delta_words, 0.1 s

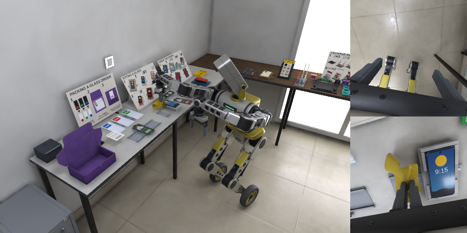R -114 924 1743, 0 100 0, 54 0 84, 6. L 145 900 1285, 0 100 0, -63 0 78, 110. Base. Camera 1021, 0 53 85, 100 0 0

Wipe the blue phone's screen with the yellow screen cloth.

R right 0 close 1 L right 0 B500500500
